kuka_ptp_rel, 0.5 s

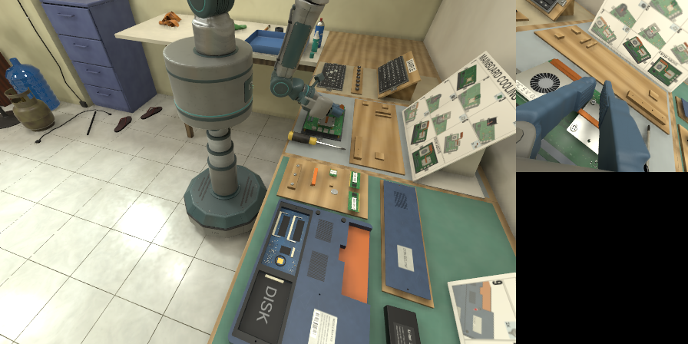R joints 29 61 135 145 76 -19, 523 -119 881, 88 14 -45, 23 -96 15, 12. Torso joints 274. Base. Camera 352 -940 1360, -11 69 -72, 99 17 2

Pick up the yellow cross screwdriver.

PTP_REL {A1 1.23, A2 -0.35, A3 0.89, A4 -0.86, A5 1.36, A6 -0.26}
GRIP(48.9)
